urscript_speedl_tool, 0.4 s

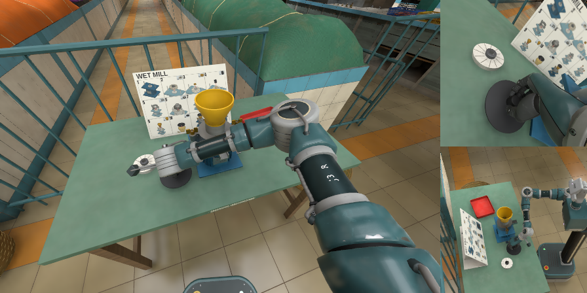R -182 539 356, 0 100 0, -30 0 95, 21, tips 15 29 124, 21 65 125, 4 66 125, -12 59 122, -28 60 110. Base. Head -3 47. Camera 566, 0 74 67, 100 0 0

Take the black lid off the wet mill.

speedl(in_tool([0.001, 0.000, -0.047, 0.00, 0.00, 0.00]), a=5)
rq_move(163)
set_thumb([0.000, -0.024, 0.000])
set_index([0.000, 0.024, 0.000])
set_middle([0.000, 0.022, 0.000])
set_ring([0.000, 0.031, 0.000])
set_little([-0.001, 0.029, 0.000])
set_base([0.000, 0.000, 0.000])
set_head([0.00, 0.00])
